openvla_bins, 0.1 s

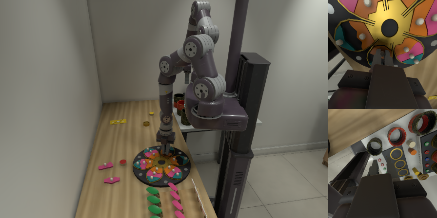R 160 -193 1436, 0 90 44, 10 -44 89, 26. L 11 237 1153, 0 90 44, -96 -12 24, 12. Base. Camera 1574, 0 -89 -45

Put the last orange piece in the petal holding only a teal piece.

128 128 128 128 128 128 70 127 130 127 128 128 128 21 128 128 128
